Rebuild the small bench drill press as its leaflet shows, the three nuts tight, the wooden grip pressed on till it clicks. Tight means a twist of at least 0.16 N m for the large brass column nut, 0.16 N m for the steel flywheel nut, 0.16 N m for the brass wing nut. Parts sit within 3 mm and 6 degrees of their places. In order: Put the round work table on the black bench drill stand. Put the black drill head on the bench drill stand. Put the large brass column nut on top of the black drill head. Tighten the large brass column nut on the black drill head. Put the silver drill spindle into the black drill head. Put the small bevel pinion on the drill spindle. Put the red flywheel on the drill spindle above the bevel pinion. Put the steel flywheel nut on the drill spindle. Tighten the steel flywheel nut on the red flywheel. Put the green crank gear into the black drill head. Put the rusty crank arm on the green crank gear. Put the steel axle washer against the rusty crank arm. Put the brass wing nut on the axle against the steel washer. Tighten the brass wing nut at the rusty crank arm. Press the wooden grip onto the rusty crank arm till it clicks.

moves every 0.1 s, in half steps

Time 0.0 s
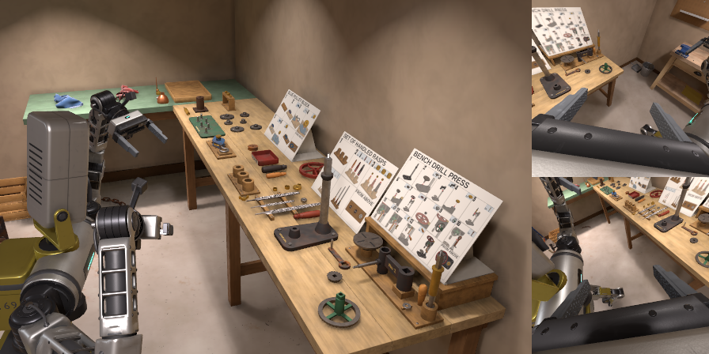C526 R438645478498559581600501501110e443671392 L421636579574550454446503416110e356674623

hold
R500496500 L500496500e500496500
R500486500e500486500 L500486500e500486500
R500472500e500472500 L500472500e500472500
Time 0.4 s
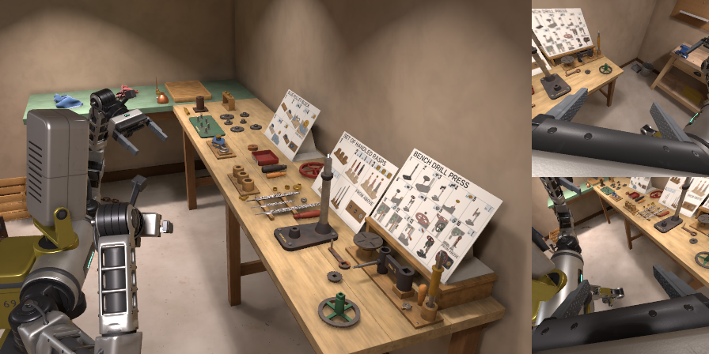C526 R438643478498559581600501501110e443670392 L421634579574550454446503416110e356673623

R500460500e500460500 L500460500e504460501
R500450500e501452501 L500450500e511454503
R500446500e501448504 L501444499e510448502
R500450500e501452504 L501448499e501448499
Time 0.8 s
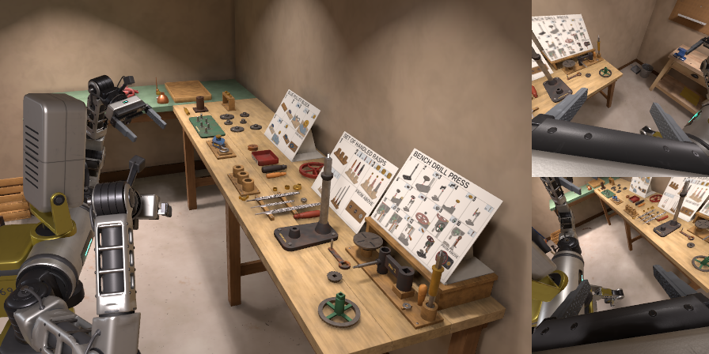C526 R438632478498559581600501501110e443660392 L421623579574550454446503416110e358663623

R500462500e500464500 L500462500e490460498
R500466500e500466500 L499466501e501466501
R500462500e499462499 L500460500e508464503
R500462500e500462500 L501460499e504462501
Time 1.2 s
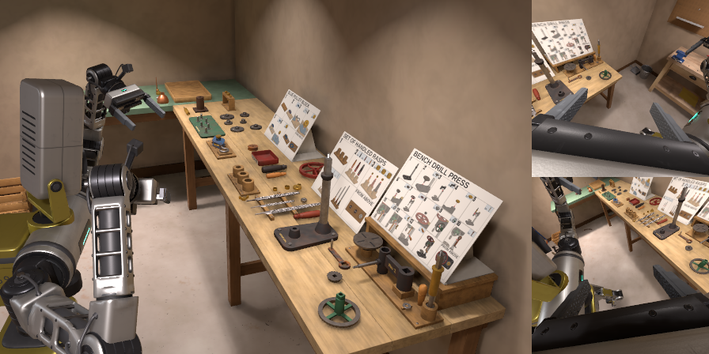C526 R438623478498559581600501501110e443651392 L421614579574550454446503416110e357654623

R500462500e500462500 L500462500e500462500
R500462500e500462500 L500462500e500462500
R500460500e500462500 L500460500e500460500
R500464500e500464500 L500464500e500462500
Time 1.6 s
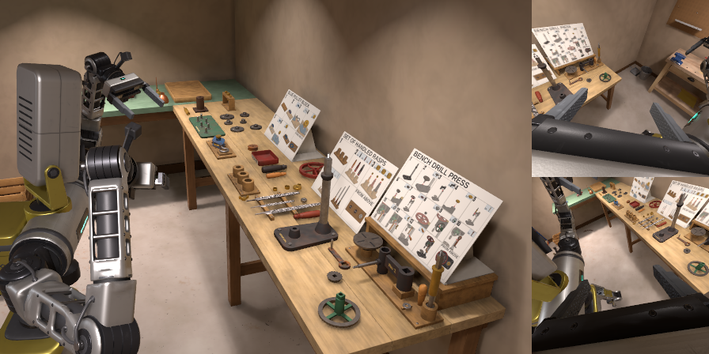C526 R438615478498559581600501501110e443642392 L421606579574550454446503416110e357645623

R500468500e499466499 L500468500e501468501
R500476500e497472494 L500474500e492472500
R500488500e497484494 Le489482497
hold
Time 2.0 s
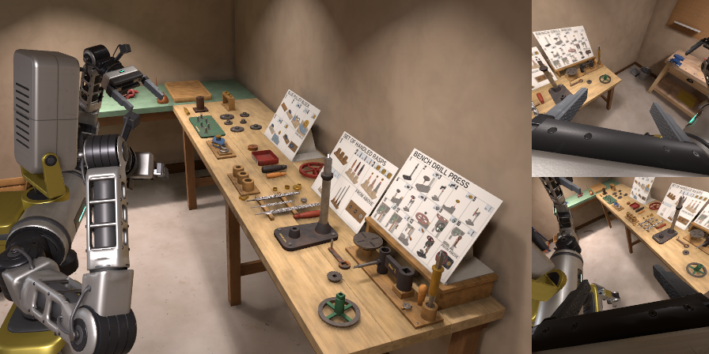C526 R438611478498559581600501501110e443637392 L421602579574550454446503416110e356639623

L500502500
hold
hold
hold
B501500502
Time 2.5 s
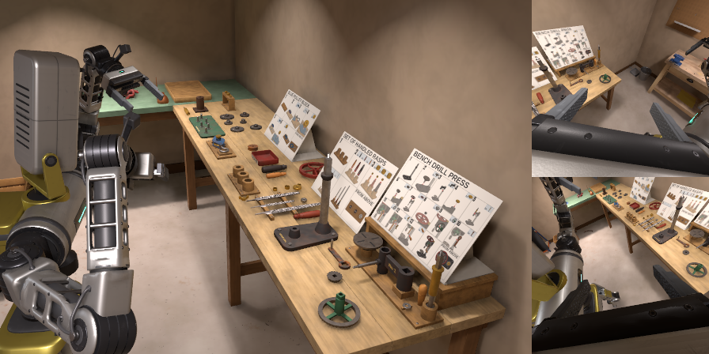C526 R438611478498559581600501501110e443637392 L421602579574550454446503416110e356640623

B502500507
B505500514
B507500520
B509500526
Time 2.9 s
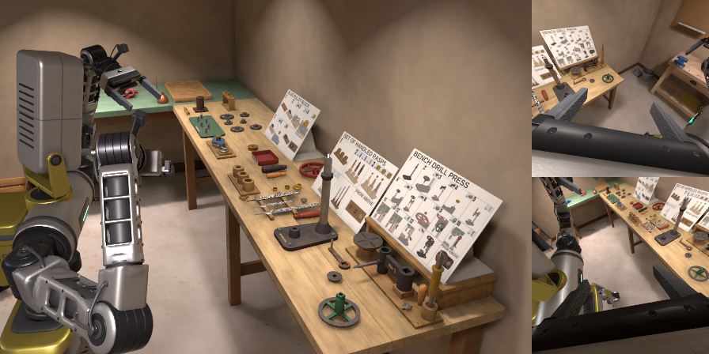C526 R441611482494559581600501506110e448637395 L419602582576550458450503414110e353640623

B511500531
L498500501 B513501537
R501500502 B515501542
B516501548
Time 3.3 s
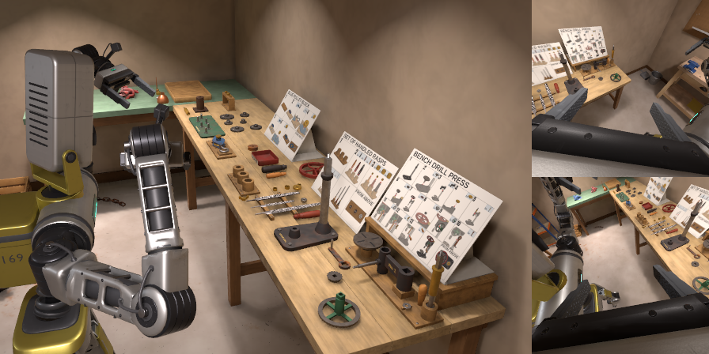C526 R448611492485559579598501518110e464637405 L414602589580550467460503408110e344640621

B518501553
B520501557
B522501561
B523501565
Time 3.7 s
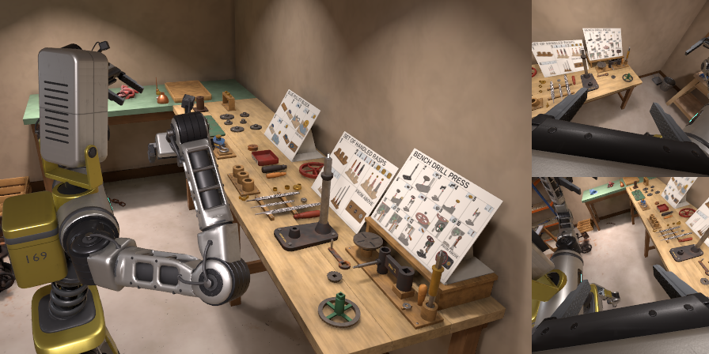C526 R456611508471559575594501535110e487637425 L405602598585550482478503403110e331640617

L498500501 B524501569
B525502573
B526502576
B527502578
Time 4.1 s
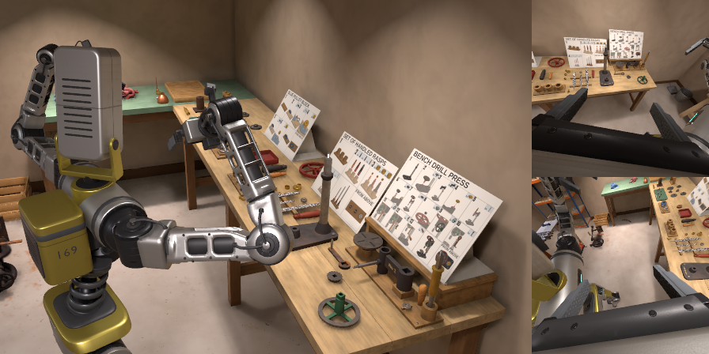C526 R461611530454559567583501556110e510637456 L392602606587550502500503400110e315640608

B527502580
B528502582
B529502583
B529502584
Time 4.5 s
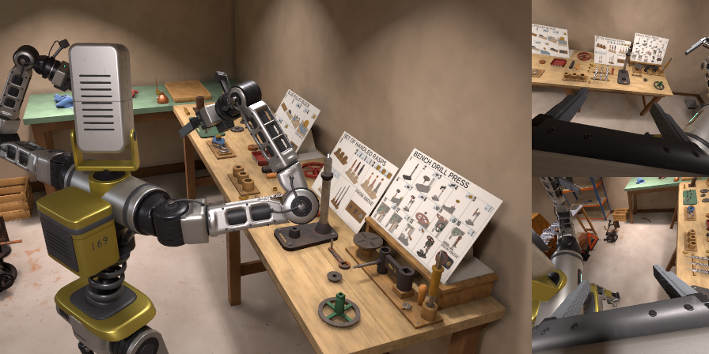C526 R461611556439559553567501575110e527637495 L375602611584550523525503403110e301640594

R500500502 B529503584
B529503584
B529502584
B529502583
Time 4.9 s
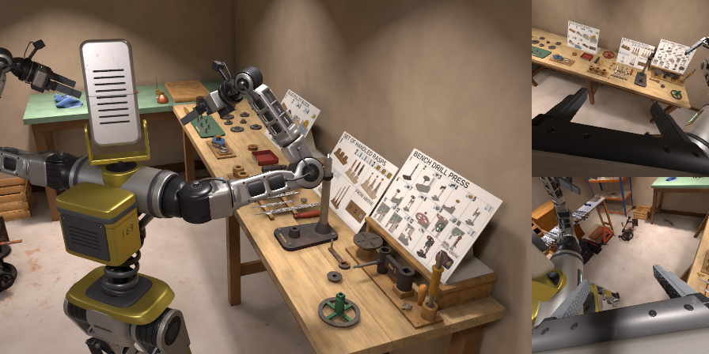C526 R454611581428559536545501589110e533637539 L357602613575550544549503413110e290640577

B528502581
B527502579
B526502577
B526502574
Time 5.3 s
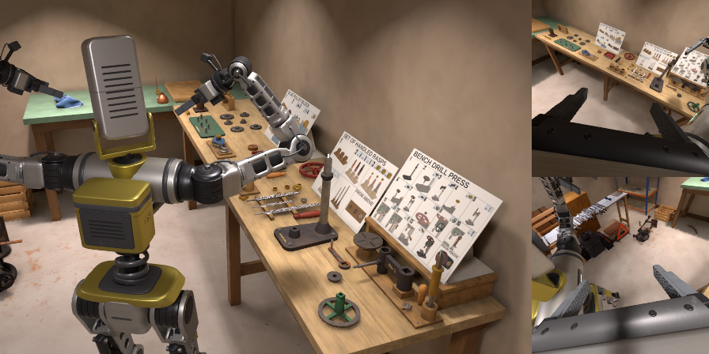C526 R443611602421559517523501597110e529637581 L341602609562550561568503427110e283640558

B525501571
B524501568
B522501564
B520501560
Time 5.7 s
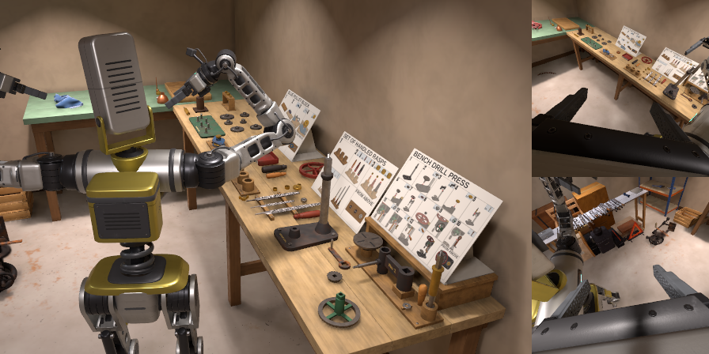C526 R429611617419559501502501600110e518637615 L328602604548550572582503443110e282640542

L500500500 B519501555
B518501550
B516501545
B514501540
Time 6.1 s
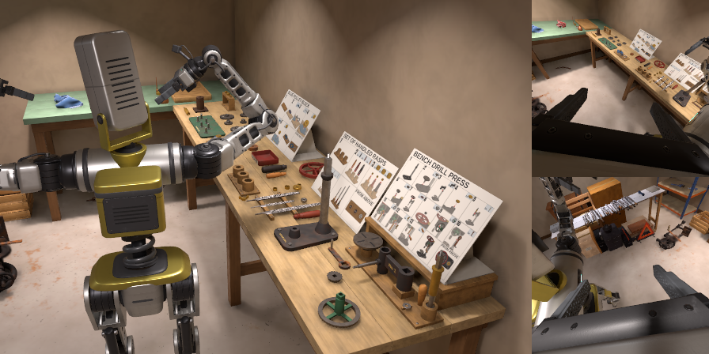C526 R417611627420559489487501599110e504637639 L319602598537550578589503455110e283640530

B512500535
R502500499 B510500529
L501500502 B508500523
B506500517
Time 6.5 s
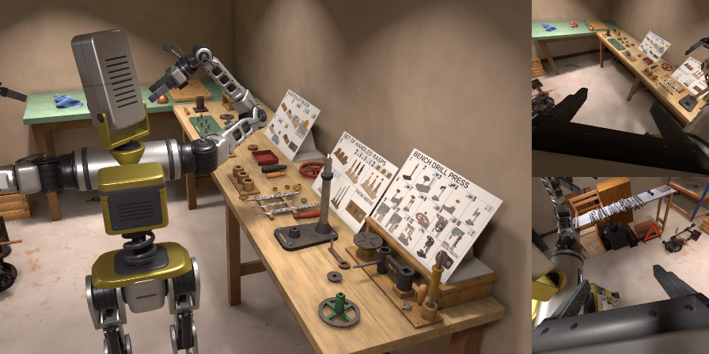C526 R410611631421559482479501598110e495637652 L315602595530550581593503463110e285640523

L501500502 B503500511
R502500499 B501500505
L502500499 B501500499
B503500493
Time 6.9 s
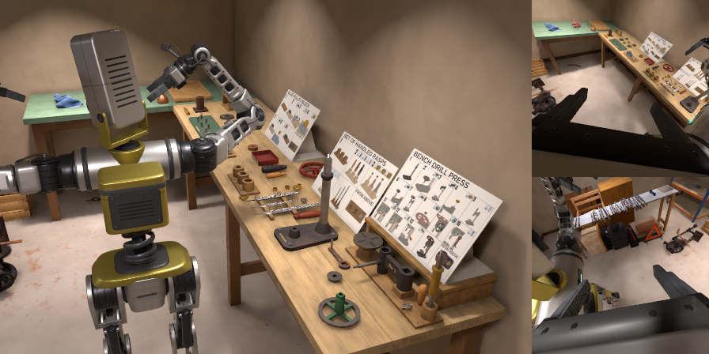C526 R410611631421559482478501598110e493637654 L314602594530550582593503464110e285640521

B505500486
B507500480
B509500474
B511500468
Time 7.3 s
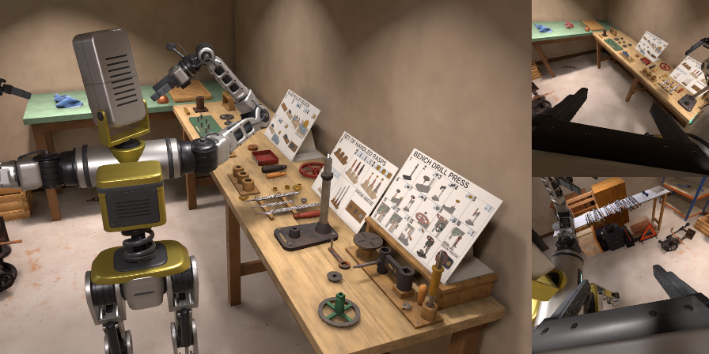C526 R413611634420559487485501599110e498637652 L316602604535550579591503458110e282640531

R501500502 B514500463
L500500503 B516499458
B517499452
B518499447
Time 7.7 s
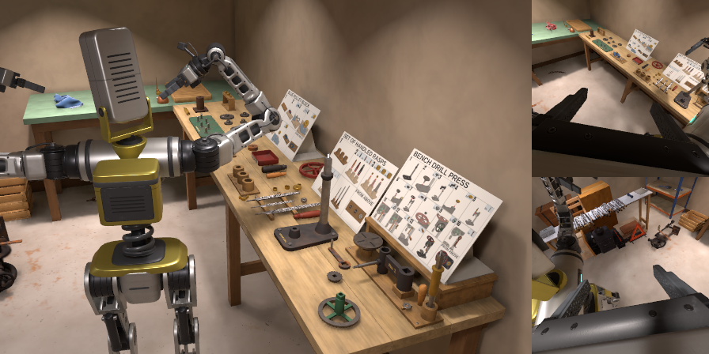C526 R422611640419559498499501600110e507637646 L321602623546550574584503446110e278640554

B520499442
B522499438
B523499434
L502500501 B524498430
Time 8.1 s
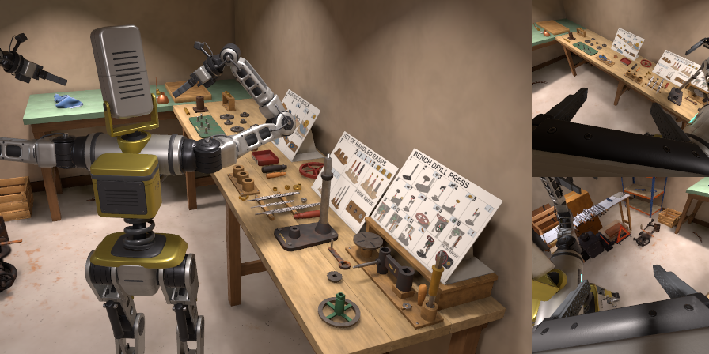C526 R435611645420559514518501598110e519637635 L332602649559550563572503430110e277640588

B526498427
B527498424
R502500501 B527498422
B528498420
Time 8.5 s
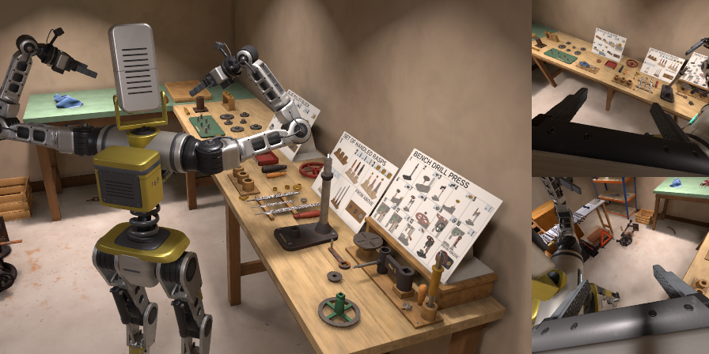C526 R452611648426559532541501591110e531637619 L353602676572550548554503416110e285640629

B529498418
L502500501 B529498417
B529498416
B530497415
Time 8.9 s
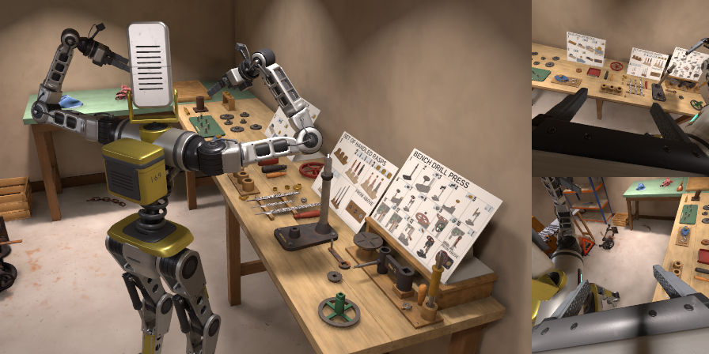C526 R470611647436559550562501578110e540637599 L382602699582550528530503405110e303640671

B530497416
B529498417
B528498418
B528498419
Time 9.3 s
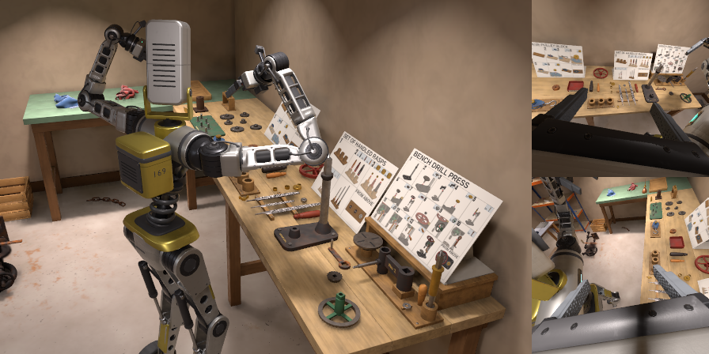C526 R488611641451559564580501560110e543637577 L415602714587550506505503400110e333640707

B528498421
B527498423
B526498426
B524499430
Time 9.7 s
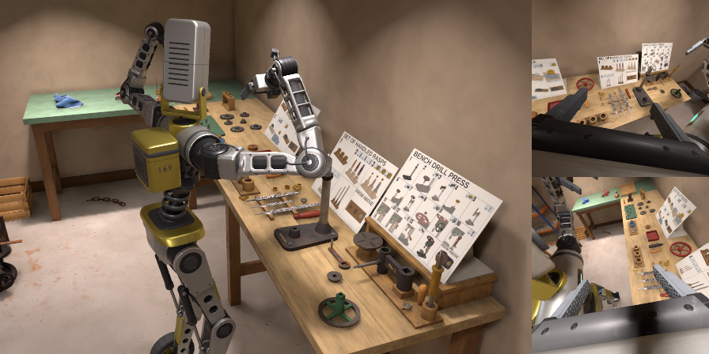C526 R502611632467559574592501540110e540637556 L448602719586550486482503402110e367640732

B523499434
R498500501 B522499438
B521499441
B519499446
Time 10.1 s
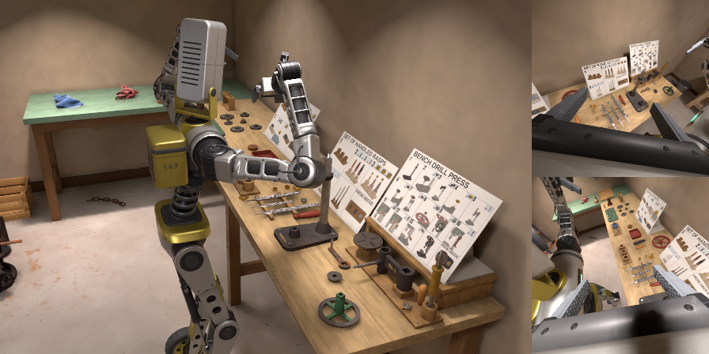C526 R512611623482559579598501522110e535637540 L475602718581550470464503407110e399640747

B517499451
L497500499 B515499457
B513499462
B511500467
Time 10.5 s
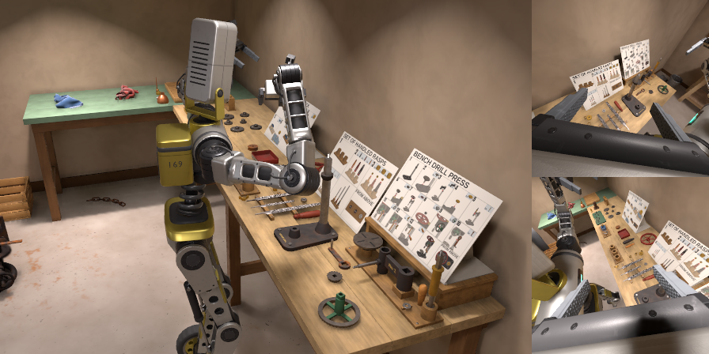C526 R517611615492559580600501509110e529637530 L493602715577550460452503412110e422640753

B510500473
B508500479
L499500501 B505500485
R499500501 B503500491
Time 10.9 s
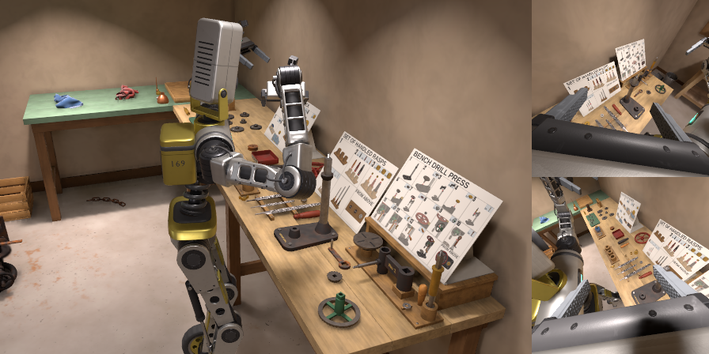C526 R520611611497559581600501503110e526637525 L501602712574550456447503415110e434640755

L496498501
hold
hold
hold
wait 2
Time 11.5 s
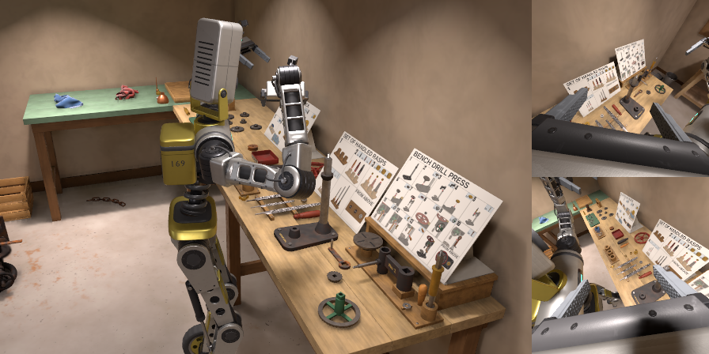C526 R519611612497559581600501503110e526637525 L501602712574550455447503415110e435640755

E488508
E463527
E429551
E398574
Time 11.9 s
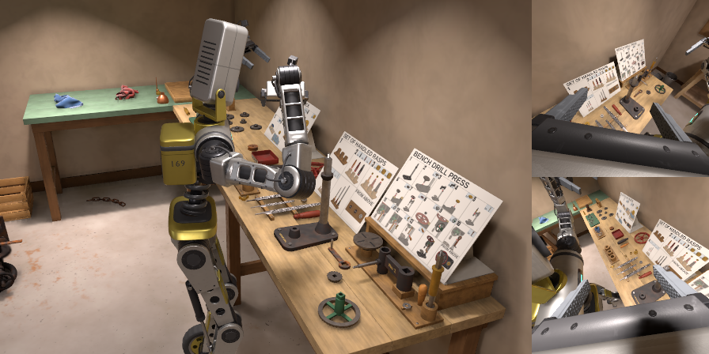C526 R519611612497559581600501503110e526637525 L501602712574550455447503415110e435640755

E378588
E374591
E386582
E414561
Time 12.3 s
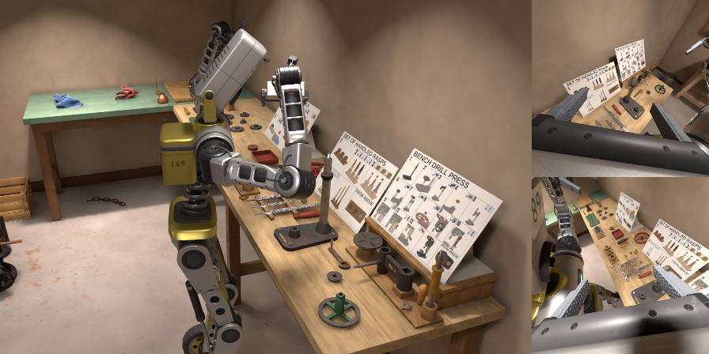C526 R520611612497559581600501503110e526637525 L501602712574550455447503415110e435640755

E450536
hold
hold
hold
